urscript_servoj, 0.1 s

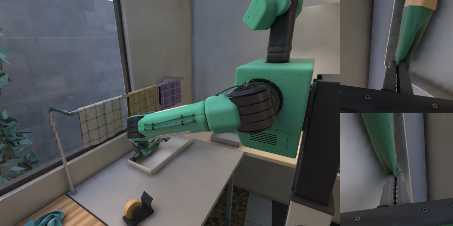R joints 56 23 -80 66 31 -51 -32, 779 -158 65, 59 0 -81, 81 2 59, 3. L joints 74 11 -114 61 44 -44 -8, 782 68 70, 60 0 -80, -80 -1 -60, 3. Torso joints 792. Base. Camera -40 773 730, 56 -75 -34, -81 -58 -5
servoj([0.9772, 0.4037, -1.3883, 1.1518, 0.5355, -0.8934, -0.5590]) # right
rq_move(248) # right
servoj([1.2854, 0.1955, -1.9905, 1.0575, 0.7691, -0.7621, -0.1311]) # left
rq_move(248) # left
set_torso([0.792])
set_base([0.000, 0.000, 0.0000])

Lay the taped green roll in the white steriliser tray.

servoj([0.9846, 0.3657, -1.4112, 1.0633, 0.5898, -0.8672, -0.5909]) # right
rq_move(249) # right
servoj([1.2655, 0.1582, -2.0082, 0.9623, 0.8606, -0.7159, -0.2074]) # left
rq_move(254) # left
set_torso([0.794])
set_base([0.000, 0.000, 0.0004])
